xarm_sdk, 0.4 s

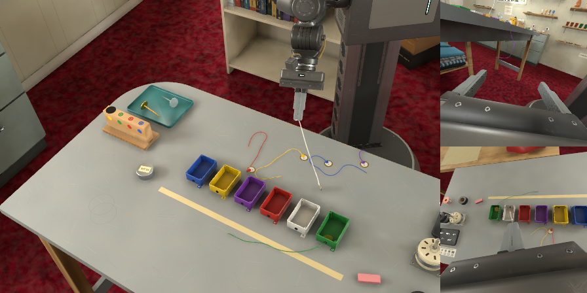R 554 -414 1114, 62 -20 -76, -35 -93 -5, 0. L 474 138 745, -14 -98 -13, -99 14 -3, 110. Camera 1514 -609 2062, -68 -2 -73, 7 99 -8
right.set_servo_cartesian([554.3, -414.1, 1114.5, -176.5, -40.8, -23.1])
right.set_gripper_position(0)
left.set_servo_cartesian([473.7, 137.7, 744.6, -167.1, -82.6, -110.9])
left.set_gripper_position(850)

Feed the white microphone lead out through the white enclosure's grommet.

right.set_servo_cartesian([554.2, -413.9, 1114.4, -176.4, -40.8, -23.2])
left.set_servo_cartesian([473.7, 137.7, 744.5, -167.0, -82.6, -111.0])
